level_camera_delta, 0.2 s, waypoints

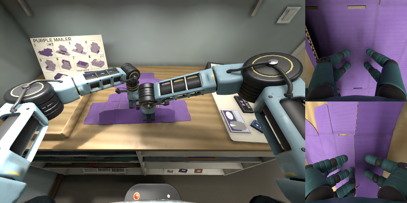R -19 471 362, -1 91 42, 2 42 -91, 32, tips 19 -23 109, 19 25 109, -19 24 109, -19 -23 109. L -96 494 413, 1 100 3, -1 -3 100, 35, tips 19 31 131, 19 -21 129, -19 -21 129, -19 28 131. Base. Head 0 49. Camera 510, 0 75 66, 100 0 0

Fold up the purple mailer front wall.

R500499498497500500495t500500500i500495499m500495499r500500500 L500513498497501500502t500496499i500494502m500495501r500499500 B500500500 E500499
